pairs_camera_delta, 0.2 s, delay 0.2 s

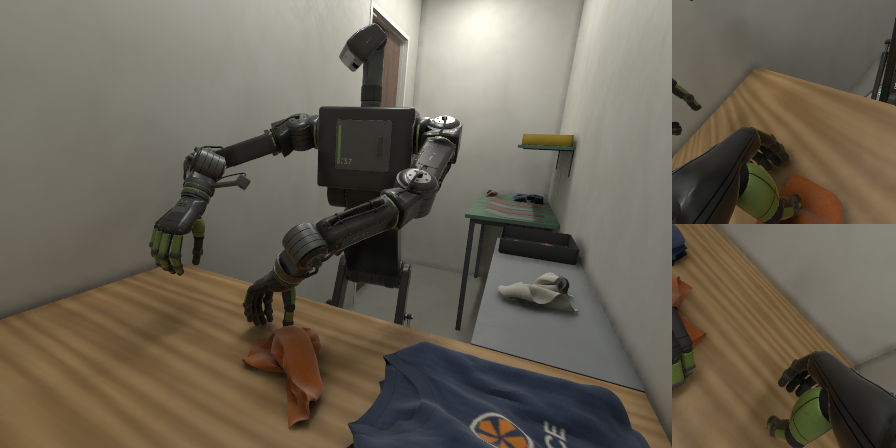R -313 83 733, -4 97 24, -29 22 -93, 40, tips 15 19 124, 21 74 126, 4 75 125, -12 75 121, -28 77 109. L -126 208 738, -3 97 22, 73 18 -66, 46, tips 15 -17 124, 21 -77 125, 4 -78 125, -12 -78 122, -28 -80 109. Base. Camera 405, 4 -97 -23

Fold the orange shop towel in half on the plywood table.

R: position x=+0 y=+0 z=+0 grip=-1 thumb thumb_x=+0 thumb_y=+0 thumb_z=+0 index index_x=+0 index_y=+0 index_z=+0 little little_x=+0 little_y=+0 little_z=+0 | L: position x=-1 y=+1 z=+7 rotation rx=+0.4 ry=-0.5 rz=+0.2 grip=+1 thumb thumb_x=+0 thumb_y=+0 thumb_z=+0 index index_x=+0 index_y=+0 index_z=+0 middle middle_x=+0 middle_y=+0 middle_z=+0 ring ring_x=+0 ring_y=+0 ring_z=+0 little little_x=+0 little_y=+0 little_z=+0
